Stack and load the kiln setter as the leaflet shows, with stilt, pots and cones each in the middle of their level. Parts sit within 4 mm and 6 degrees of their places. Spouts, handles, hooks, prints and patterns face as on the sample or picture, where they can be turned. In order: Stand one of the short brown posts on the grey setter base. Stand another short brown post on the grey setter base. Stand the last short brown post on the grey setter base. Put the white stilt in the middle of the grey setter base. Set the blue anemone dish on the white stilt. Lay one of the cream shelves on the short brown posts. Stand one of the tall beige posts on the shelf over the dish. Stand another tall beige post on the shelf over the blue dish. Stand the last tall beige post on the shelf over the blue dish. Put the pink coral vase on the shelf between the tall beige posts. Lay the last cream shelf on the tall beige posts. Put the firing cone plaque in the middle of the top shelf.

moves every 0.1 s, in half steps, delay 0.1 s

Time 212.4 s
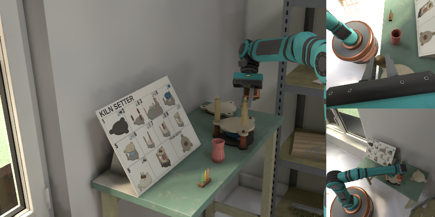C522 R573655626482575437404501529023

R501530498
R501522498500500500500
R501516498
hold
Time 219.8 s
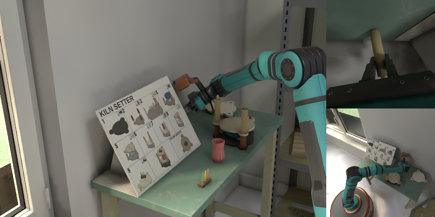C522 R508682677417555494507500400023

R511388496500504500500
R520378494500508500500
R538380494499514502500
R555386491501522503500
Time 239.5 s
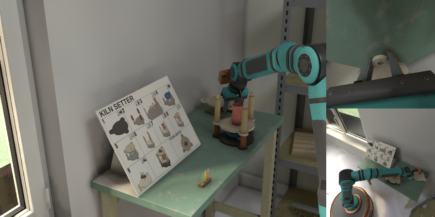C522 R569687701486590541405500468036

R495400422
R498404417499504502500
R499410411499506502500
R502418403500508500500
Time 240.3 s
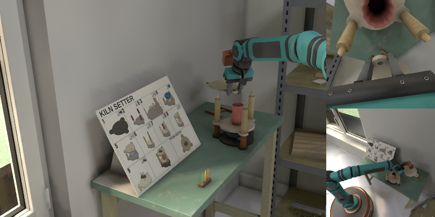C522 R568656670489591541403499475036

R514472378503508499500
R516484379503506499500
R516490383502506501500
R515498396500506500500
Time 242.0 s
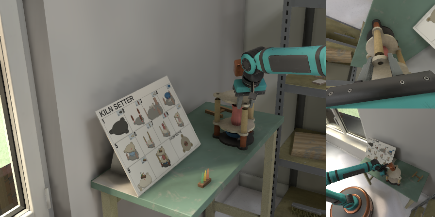C522 R573657630494590543401501484036

R501514498
R501506498
R500502500500500500520
hold
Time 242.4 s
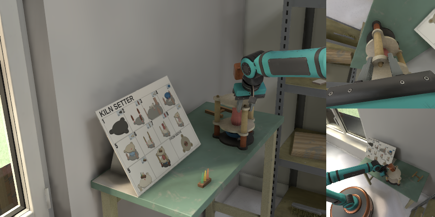C522 R573659630494590543401501484036

hold
R501498498500500500500
hold
hold
hold
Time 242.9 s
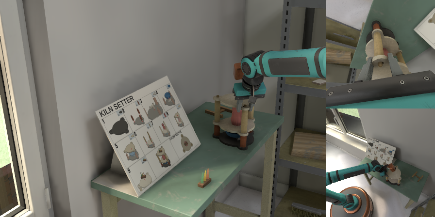C522 R573660630493590543401500484053

hold
R502496496
R502480487
R500468473502498501500
R484476441504488502500
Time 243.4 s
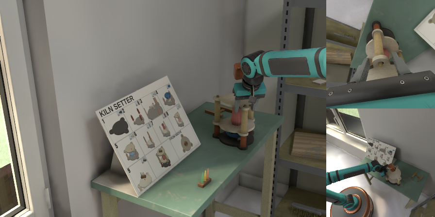C522 R573659629493590543401500484056

R467498413506476501524
R450524392508468502500
R444538386509464504500
R442548385509462504500
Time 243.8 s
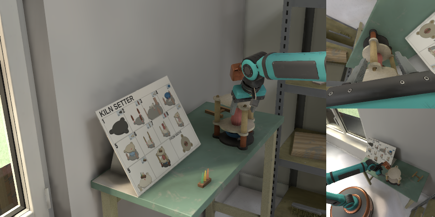C522 R568658616488588545404501472080

R442550385508462506500
R440554385506462505500
R440554385506462505500
R438554384506462505500
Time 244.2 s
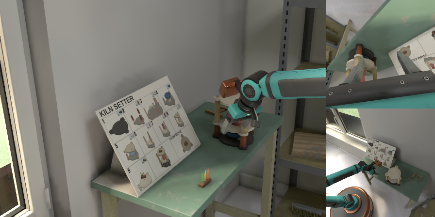C522 R557667596475585546413501451080

R437554386507462508500
R439556386505462509500
R439558391505464509500
R445554402503468508500
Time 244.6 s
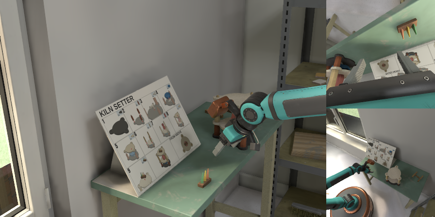C522 R546676576462582543426501432080

R450548418504472506500
R461538443502480505500
R472530466501486503500
R484518483499494502500
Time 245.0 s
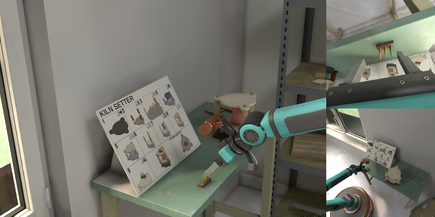C522 R537685561452580538439501421080

hold
hold
hold
R500498500
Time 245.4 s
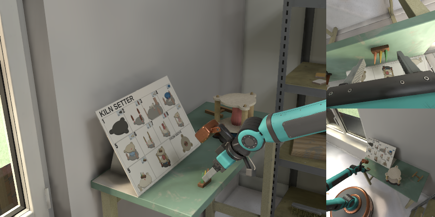C522 R535688559451579536441500419080

hold
hold
R500500500
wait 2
R500498500
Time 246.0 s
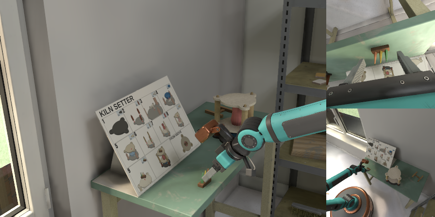C522 R535688560451579536441500419080

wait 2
R494508504
R488520507
R481530513
R478532514
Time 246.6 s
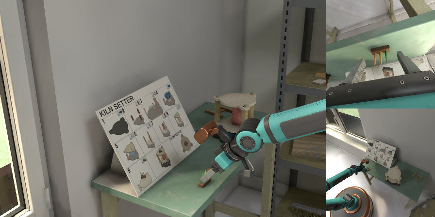C522 R534690561451579536441500419080

R481530513
R481528511500498500500
R487522509
R490516506
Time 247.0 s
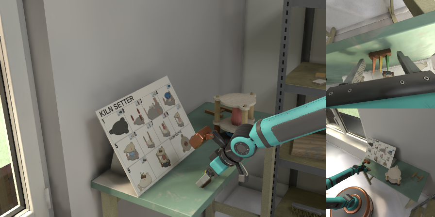C522 R530696563451579536442500419080

hold
hold
hold
R500498500499500502460
R500498500499500502460
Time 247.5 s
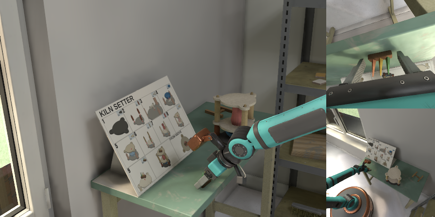C522 R529698564451579535442500419080

R501500498500500500460
R501500498500500500460
R501500498500500500490
R501500498500500500490
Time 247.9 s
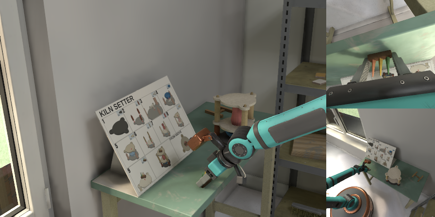C522 R529698564450579535442500419055

R501488498501500498490
R502470501
R508444515500498500500
R519424538
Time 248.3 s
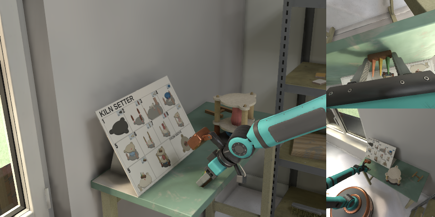C522 R529696564451580535442500419055

R531414564502494501500
R539414581502492501500
R544420592502492501500
R547424596500492500500
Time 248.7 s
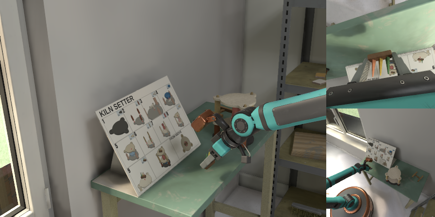C522 R533682574449579533445500417055

R548426599500492500500
R547428600503492499500
R549432601503492499500
R549432601503492499500
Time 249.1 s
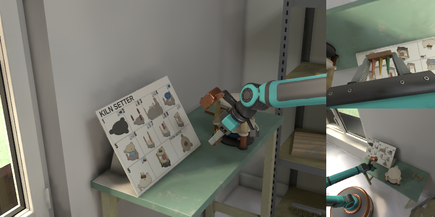C522 R542669591447579530449499414055

R549432601500492500500
R547432600500490500500
R547432600501490498500
R549432601503492499500
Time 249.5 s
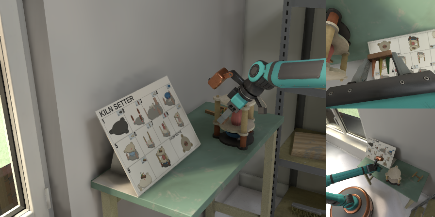C522 R550657610445579527454499411055

R549432601502492501500
R551436602500492500500
R550446604500490500500
R551462607501490498500
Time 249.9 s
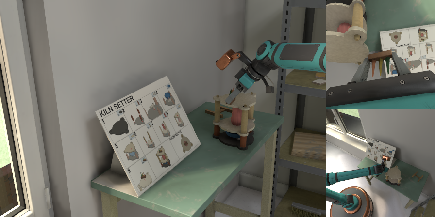C522 R559645628444579525459500409055

R546488598502492501500
R538520578500494500500
R525538550500496500500
R513540524
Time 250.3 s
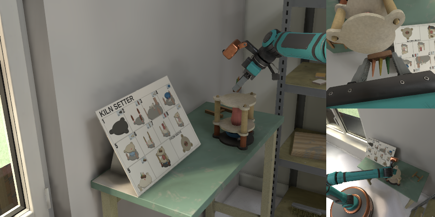C522 R567642646443579521465499406055

R505530507
hold
R499504497
hold
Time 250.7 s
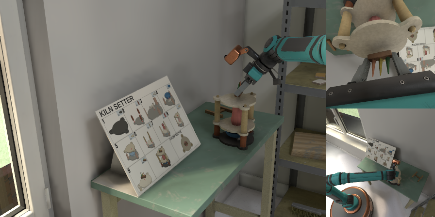C522 R569648649442579521465500406055

hold
hold
hold
R500498496
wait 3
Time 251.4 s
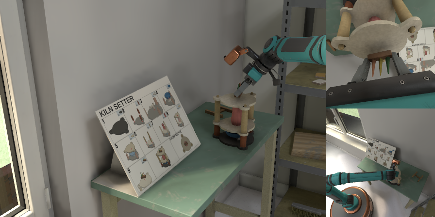C522 R569649649443579521465500406055

R501504498
R501510498
R501514498
R501514498
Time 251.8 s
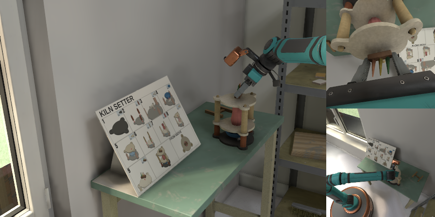C522 R569650649443579521465500406055

R501512498503502499500
R501510498
R499506497
R499502497500500500521
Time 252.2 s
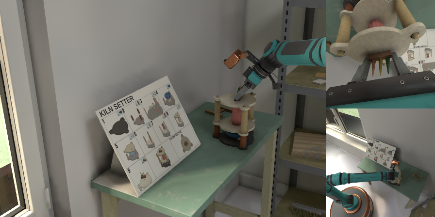C522 R569652649443579522465501406055

hold
hold
hold
R503494499
R511484496
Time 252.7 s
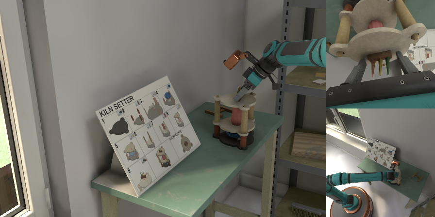C522 R569653649443579522465500406076

R522470491
R539450483
R553434477500500500534
R566426474
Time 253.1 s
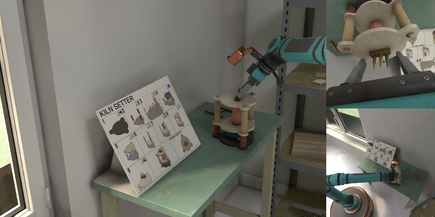C522 R573647648443579522465500406079

R569426471
R566436474
R555446478
R539460483
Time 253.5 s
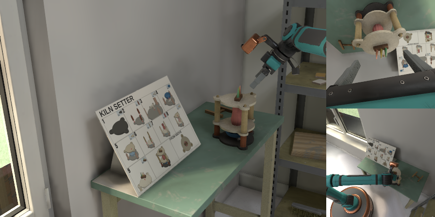C522 R585635643443579522465500406110

R528472489
R514486494
hold
hold
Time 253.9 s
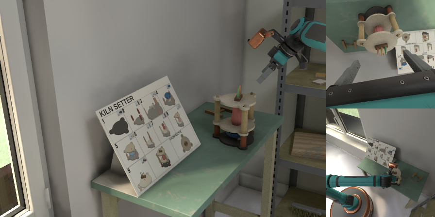C522 R590630641443579522465500406110

hold
hold
hold
hold
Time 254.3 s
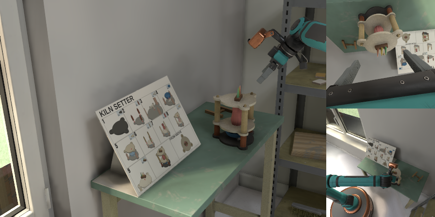C522 R590630641443579522465500406110

hold
hold
hold
hold
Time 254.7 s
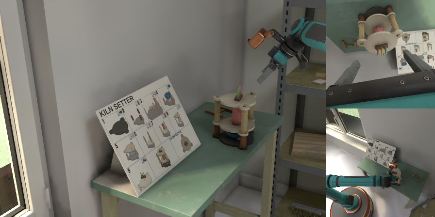C522 R590630641443579522465500406110

done
